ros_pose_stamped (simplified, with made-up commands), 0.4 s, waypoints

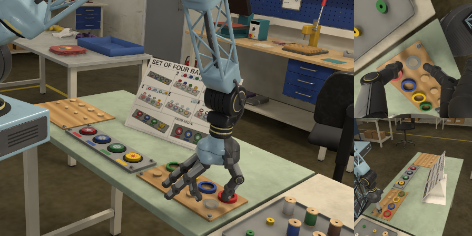R 456 -433 42, 0 0 -100, -61 79 0, 52, tips 0 -39 176, 30 125 157, 0 37 179, -30 125 157. Camera -482 -787 615, 83 43 -34, 49 -87 9
pose: {position: {x: 0.4558, y: -0.4328, z: 0.0421}, orientation: {x: 0.320, y: -0.947, z: -0.001, w: 0.002}}
gripper: {position: 0.0521}
thumb: {thumb_x: 0.0000, thumb_y: -0.0388, thumb_z: 0.1762}
index: {index_x: 0.0303, index_y: 0.1246, index_z: 0.1569}
middle: {middle_x: 0.0000, middle_y: 0.0366, middle_z: 0.1786}
ring: {ring_x: -0.0303, ring_y: 0.1247, ring_z: 0.1568}

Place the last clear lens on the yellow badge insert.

pose: {position: {x: 0.4555, y: -0.4333, z: 0.0215}, orientation: {x: 0.320, y: -0.947, z: -0.001, w: 0.002}}
gripper: {position: 0.0522}
thumb: {thumb_x: 0.0000, thumb_y: -0.0387, thumb_z: 0.1762}
index: {index_x: 0.0303, index_y: 0.1248, index_z: 0.1570}
middle: {middle_x: 0.0000, middle_y: 0.0360, middle_z: 0.1785}
ring: {ring_x: -0.0303, ring_y: 0.1248, ring_z: 0.1567}
